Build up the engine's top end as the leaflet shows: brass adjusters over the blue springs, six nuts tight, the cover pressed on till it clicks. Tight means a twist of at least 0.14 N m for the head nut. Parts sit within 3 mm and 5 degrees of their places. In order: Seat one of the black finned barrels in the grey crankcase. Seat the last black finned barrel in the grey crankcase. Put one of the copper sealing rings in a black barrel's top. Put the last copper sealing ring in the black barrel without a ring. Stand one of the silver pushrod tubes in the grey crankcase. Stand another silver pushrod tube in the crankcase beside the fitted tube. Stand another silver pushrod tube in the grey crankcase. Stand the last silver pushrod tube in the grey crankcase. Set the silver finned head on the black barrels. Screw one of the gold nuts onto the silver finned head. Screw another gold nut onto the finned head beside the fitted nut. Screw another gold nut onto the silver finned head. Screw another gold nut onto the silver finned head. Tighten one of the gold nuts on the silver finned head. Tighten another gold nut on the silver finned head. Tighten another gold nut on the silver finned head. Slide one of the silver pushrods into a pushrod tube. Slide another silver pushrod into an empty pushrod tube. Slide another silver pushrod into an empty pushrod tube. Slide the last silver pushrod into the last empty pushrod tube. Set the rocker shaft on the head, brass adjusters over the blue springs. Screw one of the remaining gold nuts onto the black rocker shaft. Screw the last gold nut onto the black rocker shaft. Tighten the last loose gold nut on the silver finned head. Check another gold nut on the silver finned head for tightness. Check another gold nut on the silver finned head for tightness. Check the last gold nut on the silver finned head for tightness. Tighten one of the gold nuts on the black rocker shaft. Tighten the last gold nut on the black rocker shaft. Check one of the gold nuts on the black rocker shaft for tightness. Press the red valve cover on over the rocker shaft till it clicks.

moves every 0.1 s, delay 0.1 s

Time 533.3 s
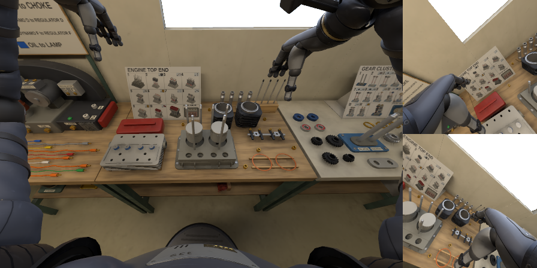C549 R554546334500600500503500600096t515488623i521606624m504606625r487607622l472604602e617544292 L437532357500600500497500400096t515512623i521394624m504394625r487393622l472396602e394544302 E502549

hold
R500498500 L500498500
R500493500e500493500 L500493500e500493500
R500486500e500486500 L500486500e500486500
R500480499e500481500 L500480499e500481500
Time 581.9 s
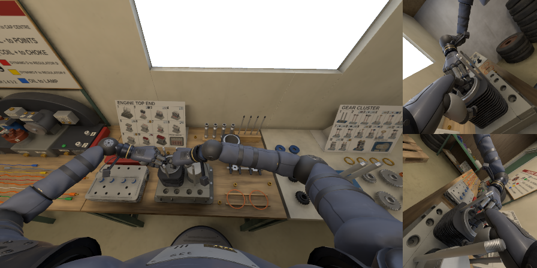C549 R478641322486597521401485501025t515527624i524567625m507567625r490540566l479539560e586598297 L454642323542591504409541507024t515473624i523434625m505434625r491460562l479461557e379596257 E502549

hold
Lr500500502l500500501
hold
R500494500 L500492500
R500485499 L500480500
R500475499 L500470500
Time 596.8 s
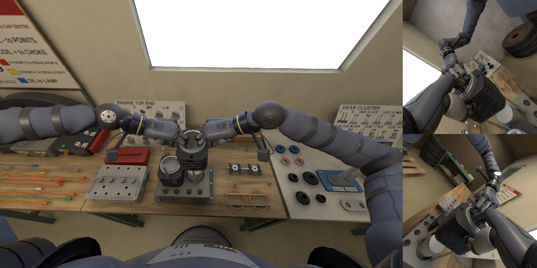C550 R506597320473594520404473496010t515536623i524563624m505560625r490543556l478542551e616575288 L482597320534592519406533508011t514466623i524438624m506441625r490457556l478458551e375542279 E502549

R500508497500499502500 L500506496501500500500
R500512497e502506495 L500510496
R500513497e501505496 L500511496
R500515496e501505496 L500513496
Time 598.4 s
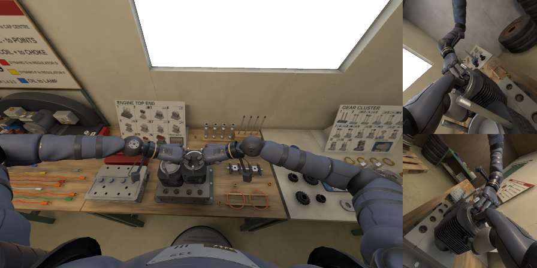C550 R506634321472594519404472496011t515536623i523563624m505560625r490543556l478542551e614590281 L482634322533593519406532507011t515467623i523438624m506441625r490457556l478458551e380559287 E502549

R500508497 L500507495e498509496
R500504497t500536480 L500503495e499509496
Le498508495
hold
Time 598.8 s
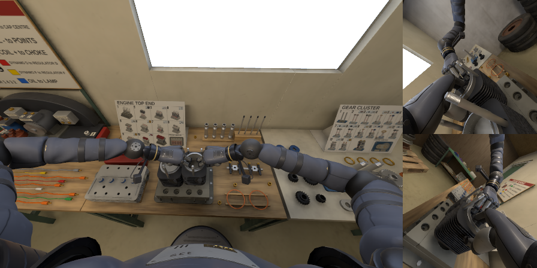C549 R506637321472594519404472496010t515536623i523563624m505560625r490543556l478542551e613591280 L482637322532593519405532507011t514466623i523438624m506441625r490457556l478458551e380562287 E502549

hold
R497499497
R496498497
R496498497
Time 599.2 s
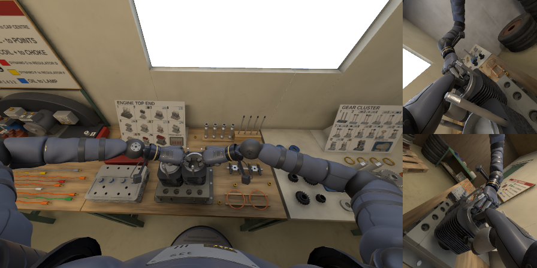C549 R506637321472594519404472496011t515536623i523563624m505560625r490543556l478542551e613591280 L482637322532593519405532507011t514466623i523438624m506441625r490457556l478458551e380562287 E502549

hold
R496498497
hold
L498496498500500499500
hold
L499496498501501498500
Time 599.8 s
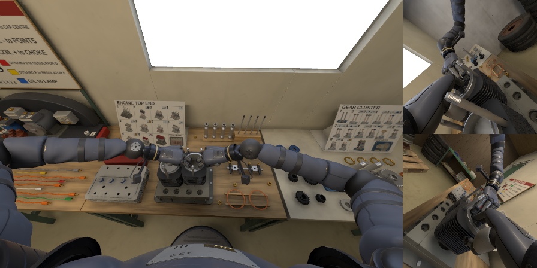C550 R506637321472594519404472496011t515535623i523563624m505559625r490543556l478542551e613591280 L482637322532593519405531506011t514466623i523438624m506441625r490457556l478458551e380561287 E502549

hold
L498496498500500499500
hold
Rt500538479 Li497515495m499522486
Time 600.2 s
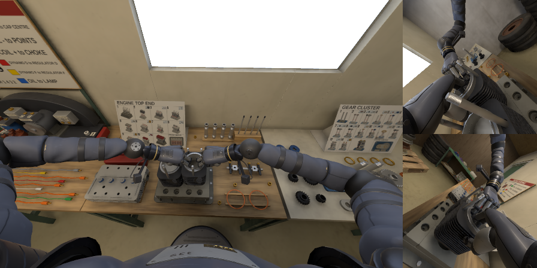C550 R506637321472594519404472496011t515535623i523562624m505559625r490543556l478542551e613591280 L482637322531593518405531505011t514466623i524438624m506441625r490457556l478458551e380561287 E502549

L498496498501501498500
Lt503462479i498514495m499521487
L499499499501500500500t501480493i500507498m499511495
Lt501500500i501500500m499500500
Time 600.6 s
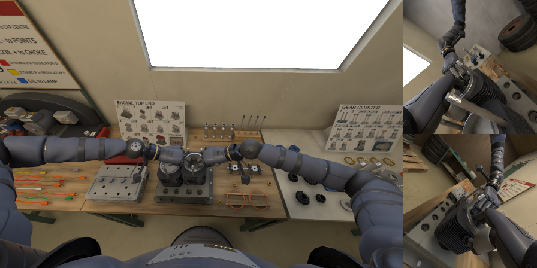C550 R506637321472594519404472496011t515535623i523562624m505559625r490543556l478542551e613591280 L482637322532593518405531506011t514466623i522438624m506441625r490457556l478458551e380562287 E502549

Lt500502500i501498500m500499500
Lt500502500i500498500m500498500
hold
Lt499502500i500499500m500500499
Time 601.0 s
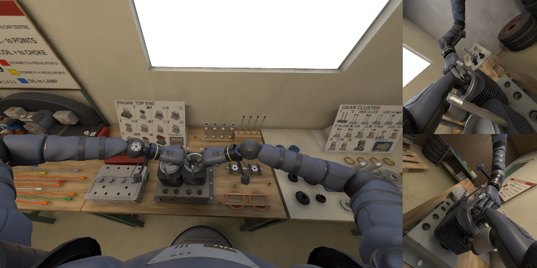C550 R506638321472594519404473496011t515535623i523562624m505559625r490543556l478542551e613592280 L482636322531593519405530506014t515467623i523436625m506439626r490457556l478458551e381561288 E502549

Li500501500
Lt499503500i500504499
Li500504500
Lt498504501
Lt500501501i500499500m501501499r500503510l501502508
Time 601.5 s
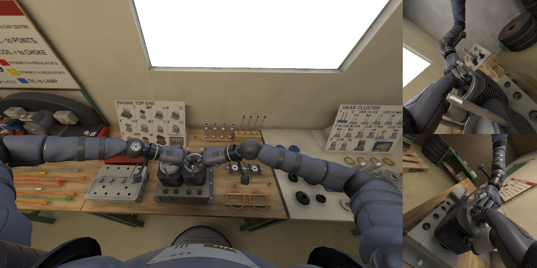C550 R506638321473594519404473496011t515535623i523562624m505559625r490543556l478542551e613592280 L482636322531593519405531506014t515467622i523437625m506438625r490457556l478458551e381561287 E502549

Lt501496500i500501500m500504499r500502508l501502506
Lt501493499i500502499m500504499r500500502l500500501
R497495497 L499501498t501495499r500500497l501500498
R498499497 Lt500498499i500501499m500502499r500500497l501499498
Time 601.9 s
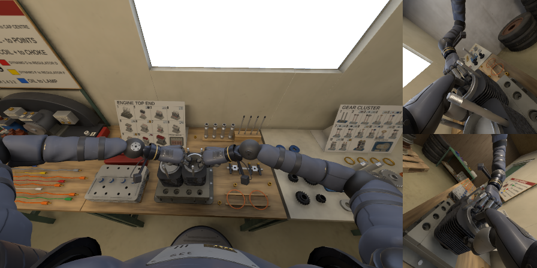C550 R506638321473594519404473496011t515535623i523562624m505559625r490543556l478542551e613592280 L482636322531593519405531506013t515466623i523437625m506439625r490459562l478460556e381561287 E502549

R499503498 Lt501500500r500499497l500499498
R500506498 Lt500502500i500499500m500501499r500499498
R500506498 Lt500503501i500501500r500499500l500501500
R500506497 Lt500502501m500502499r500500501
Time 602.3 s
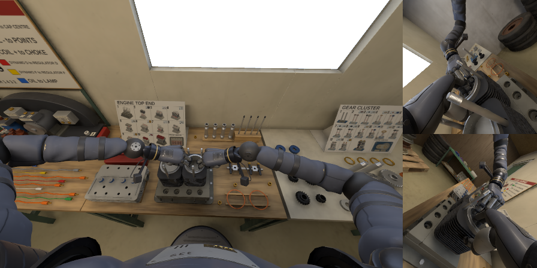C549 R506641321472594519404472496011t515535623i523563624m505560625r490543556l478542551e613593280 L482637322531593519405531506014t515465623i523435625m506437625r490458559l478459553e381561288 E502549

R500507497 Lt501499500i500503499m500504498l501500500
Lm500504499r500500499
Lt502499500i500502500m500503499l500499499
Lt502500500m500502499
R500497500500500501500 Lt502501500i500501500
Rt499537480i498484494
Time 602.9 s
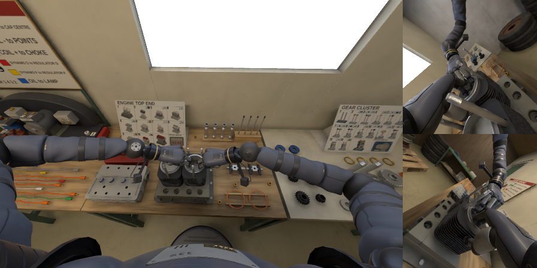C549 R506642322471594520404471496010t514536623i523563624m505560625r490543556l478542551e613593280 L482637322531593519405531506014t514466623i524436625m506438625r490458559l478459553e381561288 E502549

Lr500500501l501500501
R500498500501499501500 Li499502499
Lt503501501
R500497499500500501500
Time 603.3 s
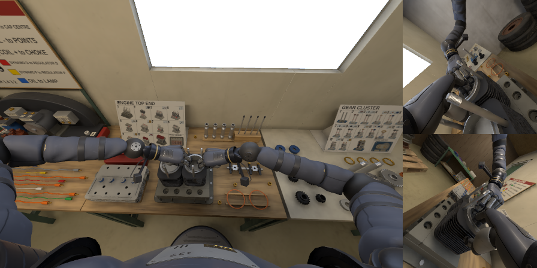C549 R506641322471594520404471496011t514536623i523563624m505560625r490543556l478542551e613593280 L482636322531593519405531506014t514466623i523436625m507438625r490458559l479459554e381561288 E502549

hold
hold
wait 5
R500500499500500500500t499529486i499488496m500482490
Rt499510497i500496499m500494498
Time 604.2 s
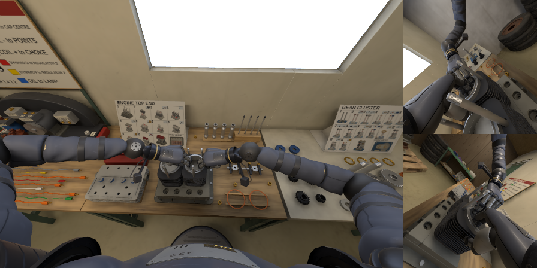C549 R506641322471594519404471497011t514536623i523563624m505560625r490543556l478542551e613593279 L482636322531593519405531506014t515466623i523436625m507438625r490458560l479459554e381561288 E502549

Rt500499500i500501500m500501500 Li500501500l500501501
Rt500498500i500502500m500502500 Lm499502500
Rt500497500i500503500m500503500 Lr500500501
Rt500497500i500503500m500503500 Lt502502501
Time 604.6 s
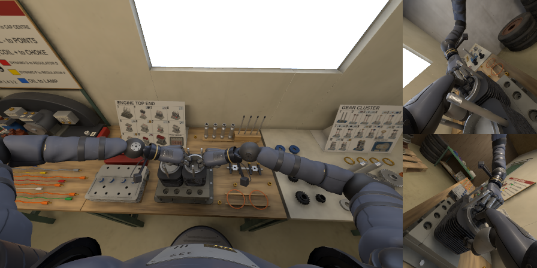C549 R506641322471594519404471497015t514533624i523565624m505562626r490543556l478542551e613593279 L482636322531593519405531506014t515466623i523436625m506438625r490458560l479460554e381561288 E502549

Ri500503500 Lt502503500i501500500m500501499r500501501
R500500500t500496500m500503500r500499501l500499501 Lr500501501l501500501
Ri501500500m501502499r500500503l500500503 Lt502504501i500499500r500501502l501500502
Rt501497501i501498501r500499504l500499504 Lt502502501i499501500m500502500
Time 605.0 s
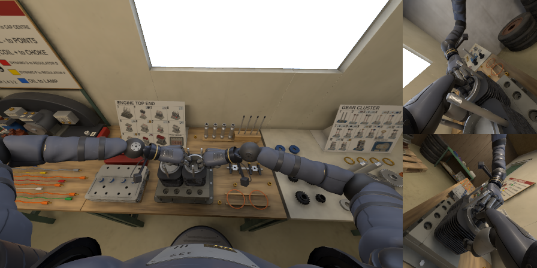C549 R506641322471594519404471497022t514530623i523568624m505566626r490543556l478542551e613593279 L482636322531593519405531506014t515466623i524435625m506438625r490459561l479460555e381561288 E502549

Rl501498506 Lt502497500i499503500m500504499r500500499l500500499
Rm501500500r500497504l501498504 Lt502496499i500503499r500500497l500500498
Rr500498504l501499503 Lt502498499l500500498
Lt502500500i500501500m500502499r500499498l500499498
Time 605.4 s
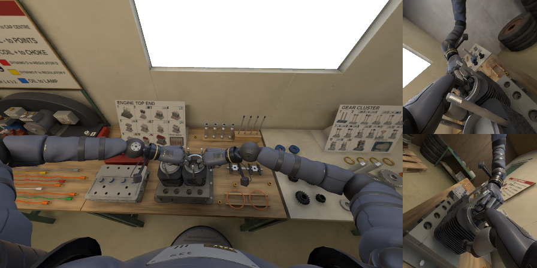C549 R506641322471594519404471497025t515527624i524567626m506567625r490541561l478540557e613593279 L482636322531593519405531506013t514465623i523436625m506438625r490459561l479460555e381561288 E502549

Ri500499500r500500502 Lt502502500i500501500
Lt502501501
Ri500498500 Lr500500501l500500501
R500500500501499499500i500498499
R500500501501498499500 Lt503502500i500500499
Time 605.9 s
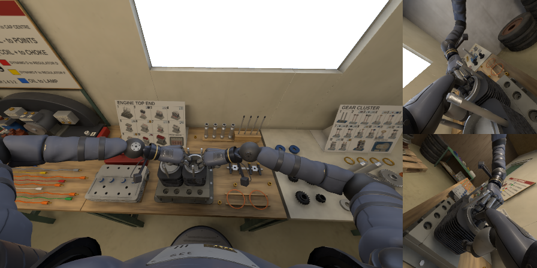C549 R506641322471594519404471497025t515527624i524567626m506567625r490540565l479540559e613593279 L482636322531593519405531506014t514466623i523436625m506438625r490459559l478459554e381561288 E502549

Lt502503501i500499500m500501500r500500501l501501501
Lr500500502l501501502
Lt502501500i500502500m500503499
Lr499500500l500500499
Rt500505500i500502500m500496500r500500501l500499501 Lt502502500i500501500m500502499l500500499
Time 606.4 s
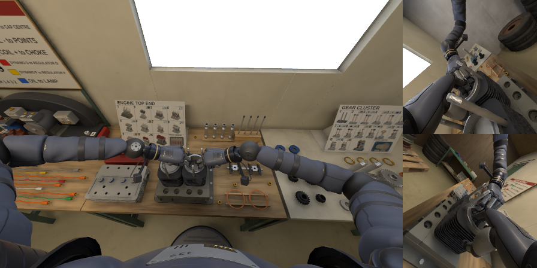C549 R506641322472594519404472495024t515527624i524566625m506567625r490540565l479540559e613593280 L482636322531593519405531506014t515466623i523435625m506438625r490459562l479460556e381561288 E502549

Lt502502501
Rt500505500m500495500 Lt502501501m500502499
Rt500505500i500502501m500495500
Rt500504500m499500500
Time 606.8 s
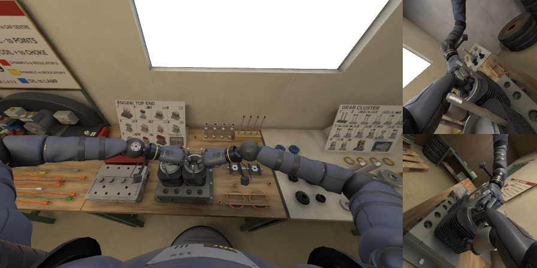C549 R506641322472594520404472495018t515532625i524568625m506562625r490540566l478539560e613593280 L482636322531593519405531506014t514466623i524435625m506438625r490459561l479460555e381561288 E502549

Rt500501500m500499500 Lt502502500m500501499
Rt501516494i499492498m500491496r500501499l501501499 Lt502503501l500500501
Rt504531485i498483495m499483492r500500497l501500497 Li500499500r500500501
Rt506541476i498479492m498477487r500500497l501500497 Lt502502501i500500499m500502500
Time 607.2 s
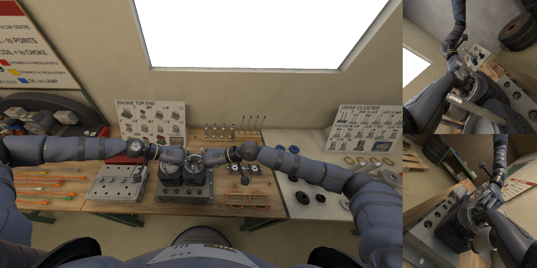C549 R506641322472594520404472495013t515536624i523566625m507562625r490540565l479539559e613593280 L482636322531593519405531506014t514466623i524435625m506438625r490459561l478460556e381561288 E502549

Ri498483493r500500497l501500497 Li500501500
R499502499i498483494m498477487r500500497l501501497 Li500501500m500502499l501500500
R498507498r500500497
R498510497m497476487r500500497l500500498
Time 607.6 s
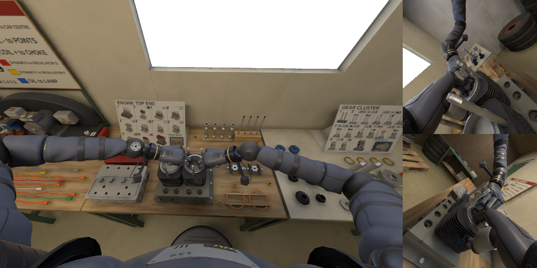C549 R506642322472594520404472496010t516537623i523564624m508562625r490540561l479540555e612593280 L482636322531593519405531506014t514466623i524435625m506438625r490459562l478460556e381561288 E502549

R498509496500499500500t505538478r500501497l500500498 Lt502503500m500501500
Rt506539477i498482493m498478488l500500498 Li500499500r500500501l500500501
R498509498
Rt503521491i500491497m499488495 Lt502500500i500501500m500502499
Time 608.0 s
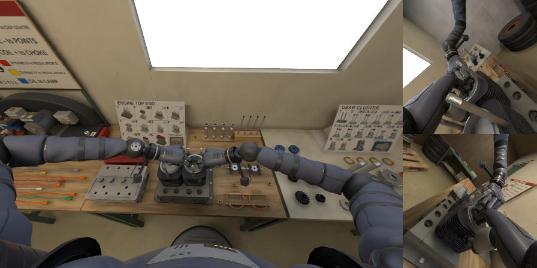C549 R506642322472594521404472495010t515538623i522564624m507562625r490540558l479540552e612593280 L482637322531593519405531506015t514467623i524435625m506438625r490459562l478460557e381561288 E502549

Rt499500500i501500500m499499500r500499501l500500501 Lt503497500i500503500m500503499r500500498l501500498
Rt500498500i500502500m499501500 Lt503495499i500504499m499504498r500500497
Rt500498500i500502500m499502500 Ll501499498
Rt501498500i500504501m499504500 Lt503498500i499502499m500503499r500499497l500499498
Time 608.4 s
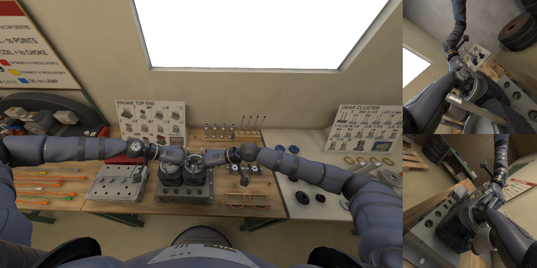C549 R506643322471594520404472495015t514534624i522565623m506563625r490540558l479540553e612594280 L482636322531593519405531506014t514466623i524436625m506438625r490459561l479460555e381561288 E502549

Lt503500500i499501500m500502499
Ri501505502
Ri501506502 Li500501500
Rt500500499 Lt503500500r500500501
Ri501507501
hold
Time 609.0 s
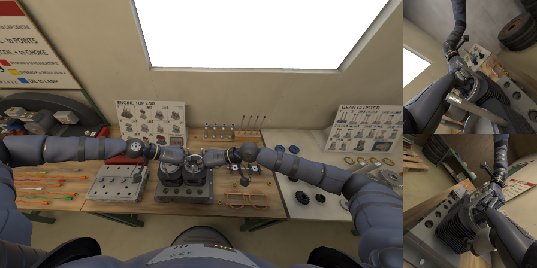C549 R506643322471593520404471495019t515532623i522566624m505566625r490540558l479540553e612594280 L482636322531593519405531506014t514466623i523435625m506438625r490458559l478459553e381561288 E502549

Ri501506501 Lt504499500
hold
Rt500500502i502501502m501495500r500501508l500499506
Ri502499502
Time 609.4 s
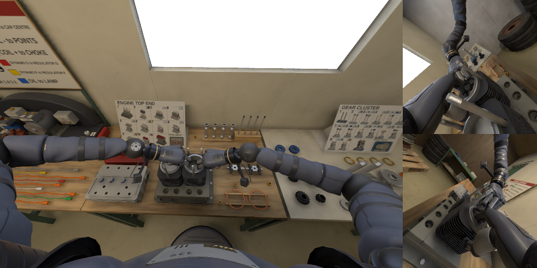C549 R506643322471593520404471495021t515532623i522570624m505566625r490540559l479540554e612594280 L482636322531593519405531506014t514466623i523435625m506438625r490458559l478459553e381561288 E502549

Rt500501501i501498501m501495500
Rt500504500i501496500m500495500
Rt500500499i501495500m500494500
Rm500499500
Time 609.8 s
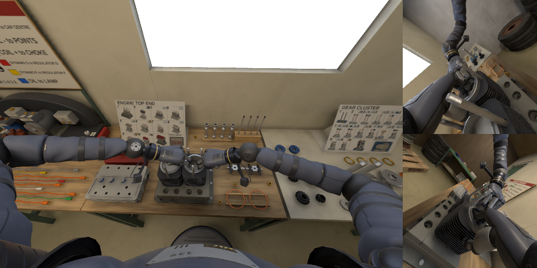C549 R506642322470593520405471495018t515532625i523568625m506561626r490541566l478539559e612594280 L482637322531593519405531506014t514466623i523435625m506438625r490458559l478459553e381561288 E502549

Ri500494500m500500499 Lm500503499r500500499
Rt501510498i500496499m500494498r500500499
Rt503527491i499487496m499486494r500500497l501501498
Rt505540480i498479492m499480489
Rt506542477i497476491m498478487r500500497l501501497
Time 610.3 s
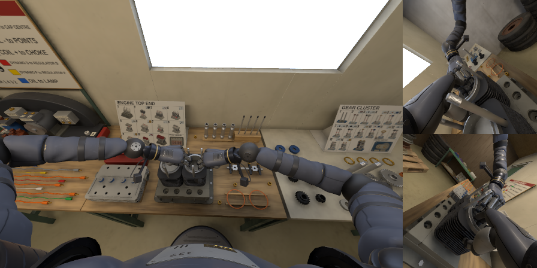C549 R506642322470593520405471495015t515532624i523567626m506558626r491541565l479539559e612594280 L482637322531593519405531506014t514466623i523435625m506438625r490458559l478459553e381561288 E502549

R500507498i497480492r499500497
Ri498482493m500477486l500500498
R500507499i499484494r500500497l500500498
Rl500500498
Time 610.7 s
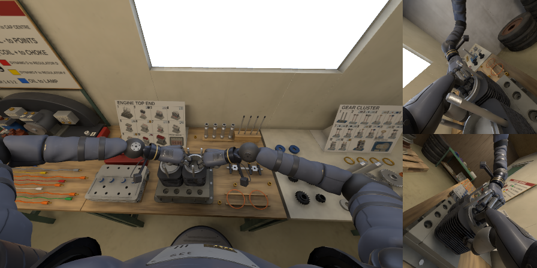C549 R506642322471593520404471495011t515534624i522562624m507559626r490541561l479540555e612594280 L482636322531593519405531506014t514466623i523435625m506438625r490458559l478459553e381561288 E502549

Rr500501497l500501498
Rt502522491i499492498m499487494r500500499l500500499
R500507498t499500500i500499500m500499500r500500502l500500501
Rt500499500i500502500m500501500r500500502 Lr500500501
Rt500498500i500503500m500503500 Lt504500500
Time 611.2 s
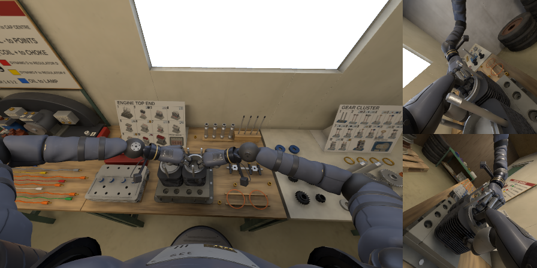C549 R506642322471594520404471495012t515533624i522562624m507559626r490541559l478540553e612594280 L482636322531593519405531506014t514466623i523435625m506438625r490458559l478459553e381561288 E502549

Rt500497500i500504501m500504500
Rt500495500i501507501m500508500r500500502l500500501
Ri502510502m500508500l501499503
Ri502512502m500504499r500500503l501498503
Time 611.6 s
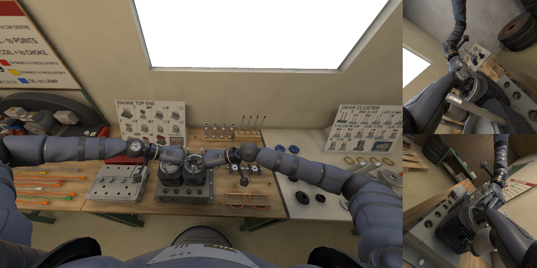C549 R506643322471593520404471495020t515529624i522564623m507564626r490541561l478540555e612594280 L482636322531593519405531506014t514466623i523435625m506438625r490458559l478459553e381561288 E502549

Ri503512503m499500500l501499503
Ri502509502m500498500r500500502l500500502
Ri502506501m500499500r500500502
R500504499l500500501
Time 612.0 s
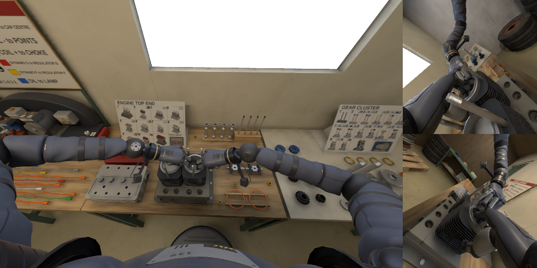C549 R506643322471594520404471495030t515527624i524577626m506567625r490541564l479539558e612594280 L482636322531593519405531506014t514466623i523435625m506438625r490458559l478459553e381561288 E502549

Ri501501500
Ri501499500
Ri500498500
Ri500497500
Ri500496500
Ri500495500
Ri499494500m500500501
Rt500501500m500497500
Rt500503500i499492499m500495500 Lt503500501l500500501
Rm500495500
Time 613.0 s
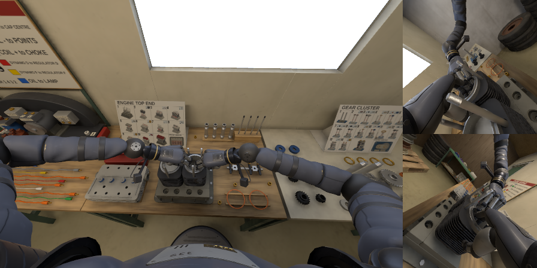C549 R506643322471593520404471495030t515527624i524577626m506567625r490541566l479539559e612594280 L482636322531593519405531506014t514466623i523435625m506438625r490458559l478459553e381561288 E502549

Rt500503501i500493500m500495500 Lm500502499
Ri500494500m500494500 Lt503502500i500500499
Rt500503500i500494500m500494499 Lm500501500r500500501l501501501
Rt500499499i500492499m500493499 Lt502503501i501500500r500501502
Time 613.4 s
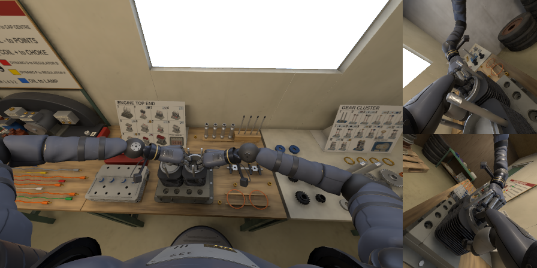C549 R506643322470593520404471495024t515529625i524573626m506563626r490541566l479539559e612594280 L482636322531593519405531506014t514466623i523435625m506438625r490458560l478459554e381561288 E502549

Ri500492499m500493499 Lt502500500i500502500m500503499l501501501
Ri500491499m500494499 Lt503496500i500504500m500505498r500500499
Rt500499500i500497499m500494499 Lt503496499i499504499r500499497l500499498
Rm500494499 Lt503498499i500503499m500504498
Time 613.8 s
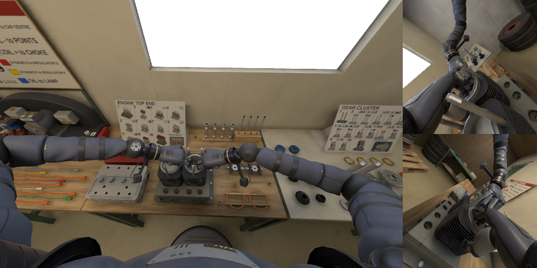C549 R506642322470593520405471495020t515528624i524569626m506558626r490541566l479539559e612594280 L482636322531593519405531506014t514465623i524435625m506438625r490459561l479460555e381561288 E502549

Rt501513497i499490498m499493497l500500499 Lt503500500i500501500m499503499r500499498l500499498
Rt503530489i498483495m499485492r500500497l500500498 Lt503501500m499502499
Rt505541478i497476491m498478486l501500497 Lm500503499r500500501
Rt505539479m498479487r500500497 Lm500502499l500500501
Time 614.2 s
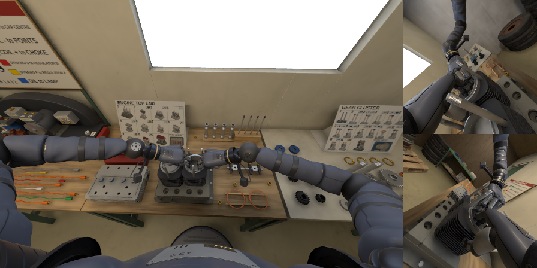C549 R506642322470593520405471495014t516532623i524564625m507557625r490541564l479539558e612594280 L482636322531593519405531506014t514466623i524435625m506438625r490458558l478459553e381561288 E502549

R502507500t505539479i497481493m497477486r500500497l501501497 Lt503501501
Lr500500501l501501502
R502507499m497476486r500500497l500500498 Lt503502501
R501507498l500500498 Li500500499r500501501
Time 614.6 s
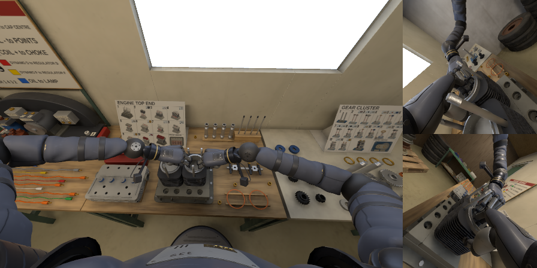C549 R506642322470593520404471495011t516533623i523562624m507557625r491541560l479540554e612594280 L482636322531593519405531506014t514466623i524435625m506438625r490458560l479460554e381561288 E502549

Rr499501497l500500498 Lt502503501m500501500r500501502l500500501
R502507499t503532485i498485495m498480489r500500498
Rt501513496i499494499m499492497r500500501l500500501 Lt502502500i500501500m500502499l500500501
Rt500499500i500501500m500501500 Lt503500500i500502500m500503498
Rt500498500i500502500m500502500 Lr500499499l500500499
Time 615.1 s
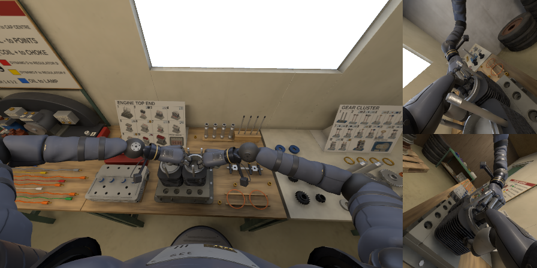C549 R506642322471594520404471495012t515532624i523562624m506558626r490541559l479540553e612594280 L482636322531593519405531506015t514466623i524434625m506438625r490459562l479460556e381561288 E502549

Rt500497500i501504500m500503500 Lt503497499i499503499m500504498r500499498l500499498
Rt500497500i501504501m500504500 Lr500500497
Rt500496500i501507501m500509499r500500502l500500502 Lt503496499r499500497l500499498
Ri501509502m500509500l500500503 Lt504494499i500504500m500505498l500499498
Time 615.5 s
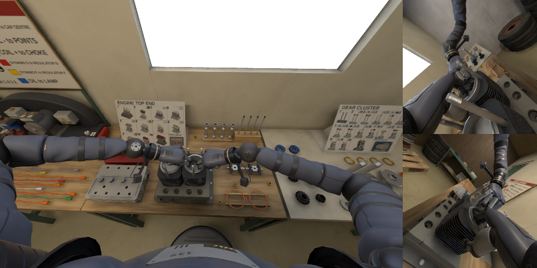C549 R506643322471594520404471495019t515529624i523564623m506562626r490541560l479540554e612594280 L482636322531593519405531506014t514466623i523435625m506438625r490459559l478459554e381561288 E502549

R500506499t500499501i501510502m500504500r500500502l500500503 Lt504493498m499506498r500499498l500499498
Ri501510502r500500502l500500503 Li500504499r500499498
Ri501508502m500498500r500500502 Lt503495499i500503499m500504499l500500499
Ri501506501r500500502 Lt503498500i500501500m500503499r500499499
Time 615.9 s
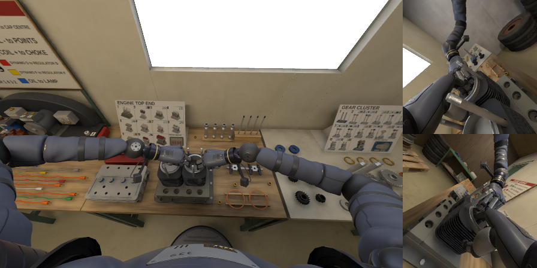C549 R506643322471594520404471495029t515527624i523574625m506568625r490541563l478540558e612594280 L482637322531593519405531506013t514466623i524436625m506438625r490458557l478458552e381561288 E502549

Ri501503501r500500502l501500501 Lt503499500
Ri501501501r500500502 Lt503500500i500501500m500502499r500500501l501501501
Lt503502500i500500499r500501502l501501502
Ri501499500 Lt502501501m500501500
R500503499i501498500r500500501 L500498498500501499500t501500500i500500501r500500499l500499500
R500502499 L501493497501502498500t500501500i500499501m500498500l500500499
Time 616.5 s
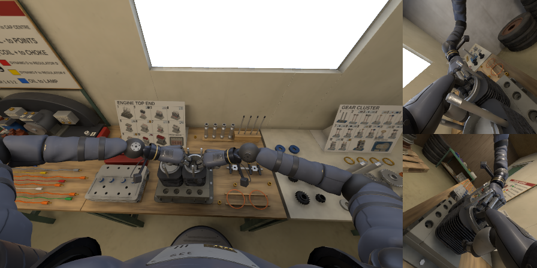C549 R506643322470593520404471495030t515527625i524576626m506567625r490541565l479540559e612594279 L482636322531593519405531506015t514466623i524435625m506438625r490458558l479459553e381561288 E502549

R500500499i501497500 L502487497t500502500i500498500m500497500l500500499
R500499499i501497499 L502481499r500499499l500500499
R501498499i500497499 L499476500
R501497500i499498499 L495472500t500502500i500501500m500498500r500501504l500501502
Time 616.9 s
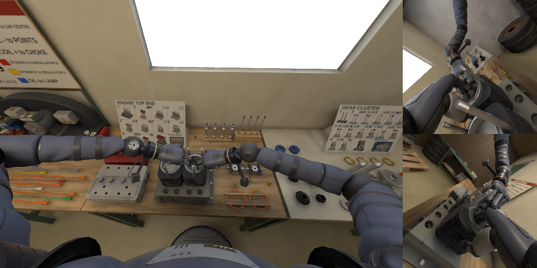C549 R506643321471594520404472495029t515527625i525575626m506567625r490541566l479540559e613594280 L483633321533592519406532508018t514468623i524433625m506436625r490458557l478459552e380559287 E502549

R500496500i499498500 L493472500t501503501i500501500l501503503e492482491
R500496500i500499500 L493476500t501503501r500501503l501501505
R500498500i500499500 L496486500t500503501r500502504
Ri500497500 Ll500500503
